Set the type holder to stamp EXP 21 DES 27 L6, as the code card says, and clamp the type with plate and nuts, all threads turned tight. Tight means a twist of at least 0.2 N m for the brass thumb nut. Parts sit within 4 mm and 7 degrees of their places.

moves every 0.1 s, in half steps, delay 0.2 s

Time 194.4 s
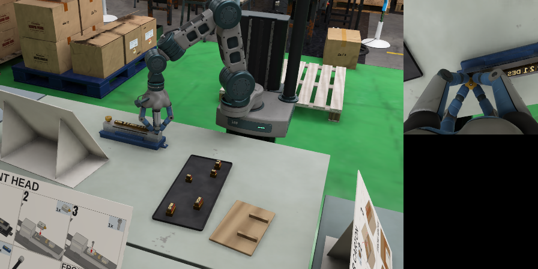C531 R467696596500600499484501599017t500483656i518500656m500518657r482500656e526590609

R501500502500550500500i461502470m499458467r538502471
R501500502500538500500i461502470m499458467r538502471
R501500502500522500500i460502470m499458467r538502471
Ri460502470m499458467r538502472
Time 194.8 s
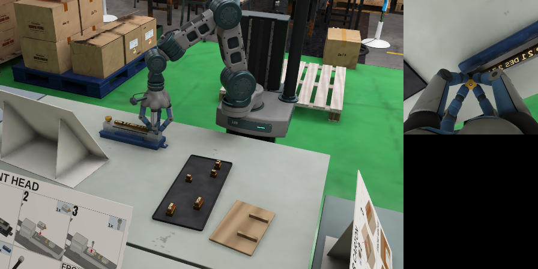C531 R467696596500600500512500599018t500482657i519500657m500519657r482500656e526590609

Ri459502469m499458467r537502472
Ri459502469m499458467r537502472
Rt500520489i467502479m499466477r529502481
R498498501t500507497i488501494m500487494r511501495
R498494501t500499500i501500500m500501500r499500500
R498476501t500497500i503500500m500503500r497500500
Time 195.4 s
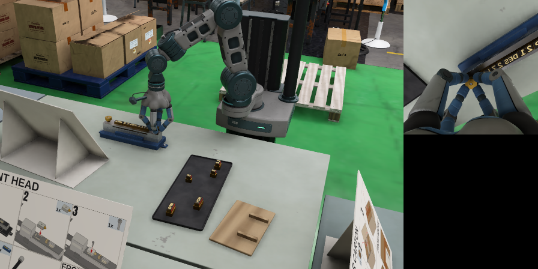C531 R467696596499600500517500599019t500481657i520500657m500519657r482500656e526590609

R498454501t500496500i504500500m500505500r495500500
R496432505t500484499i516500499m500518499r482500500
R492418513t500483500i516500500m500518500r481500501
R479418533
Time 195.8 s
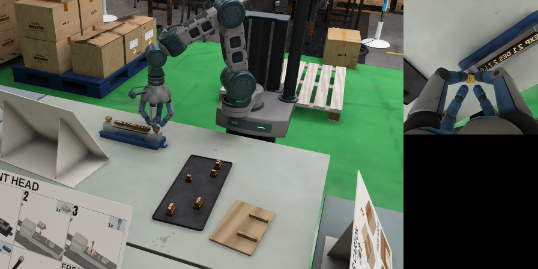C531 R467689597499600500519500598027t500476657i525500657m500523658r478500656e529590610

R469428551
R467444555
R470456553
R474466545
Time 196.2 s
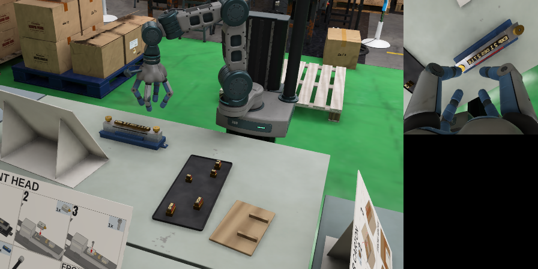C531 R462672605499600500519501598059t500461657i539500657m500539658r461500657e533589613

R480476535
R488488518
R494496506
hold
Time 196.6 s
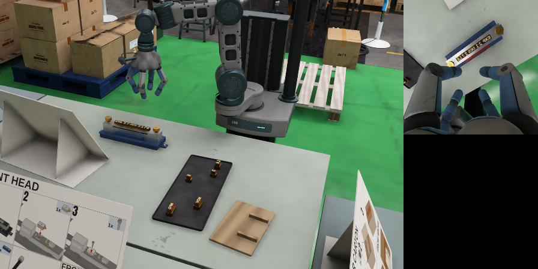C531 R457665614499600500519501598060t500461657i539500658m500539658r461500657e529589615

hold
hold
hold
hold
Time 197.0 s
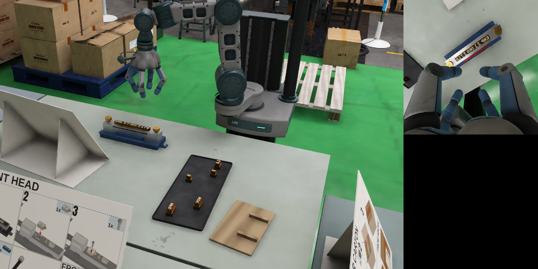C531 R457665614499600500519500598060t500461657i539500658m500539658r461500657e528589616

hold
hold
hold
hold
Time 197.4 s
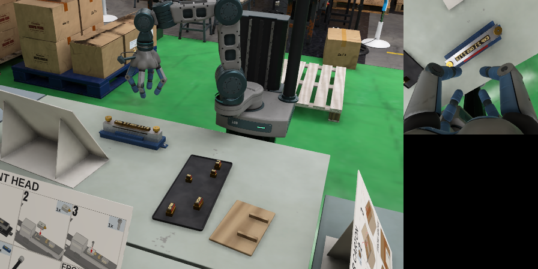C531 R457665614499600500519500598060t500461657i539500658m500539658r461500657e528589616

done
